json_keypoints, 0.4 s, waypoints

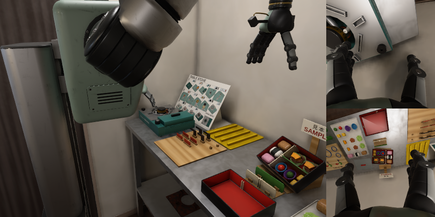R 550 -102 1334, 0 0 -100, 0 100 0, 126, tips 0 -75 145, 23 74 147, 0 74 147, -23 74 147. L 328 713 970, 13 11 -99, -91 42 -7, 126, tips 0 74 145, 23 -73 147, 0 -73 147, -23 -73 146. Base. Camera 8 -621 1432, 31 89 -34, 94 -34 -3
{"right": {"points": [550.2, -101.4, 1453.7, 549.9, -174.8, 1334.0, 549.9, -28.7, 1333.5], "thumb": [0.0, -75.3, 145.1], "index": [23.0, 73.7, 146.7], "middle": [0.0, 73.7, 146.7], "ring": [-23.0, 73.7, 146.7]}, "left": {"points": [312.5, 699.3, 1088.1, 261.5, 743.5, 964.9, 393.8, 682.4, 974.8], "thumb": [0.0, 74.4, 145.3], "index": [23.0, -73.3, 146.6], "middle": [0.0, -72.9, 147.0], "ring": [-23.0, -72.9, 146.4]}, "base": [0.0, 0.0, 0.000]}

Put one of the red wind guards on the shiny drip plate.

{"right": {"points": [550.0, -101.6, 1453.9, 549.7, -175.1, 1334.1, 549.7, -29.0, 1333.6], "index": [23.0, 73.6, 146.8], "middle": [0.0, 73.6, 146.8], "ring": [-23.0, 73.6, 146.8]}, "left": {"points": [329.1, 646.0, 1104.5, 287.5, 678.4, 981.0, 400.8, 637.9, 991.2], "thumb": [0.0, 59.9, 145.2], "index": [23.0, -56.2, 146.7], "middle": [0.0, -56.8, 146.6], "ring": [-23.0, -56.3, 146.5]}}
